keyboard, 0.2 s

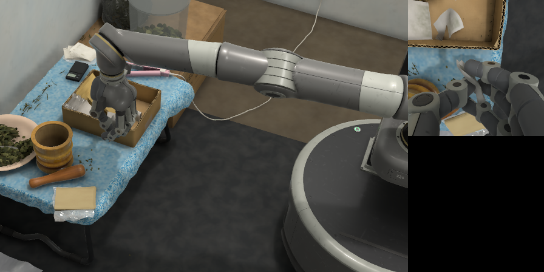R -150 1269 1284, 0 100 0, 93 0 -37, 0, tips 0 -12 176, 30 -7 172, 0 10 179, -30 -11 171. Camera 1372, 5 71 71, 100 -7 0

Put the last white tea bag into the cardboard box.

> a2 r19 w23 j1
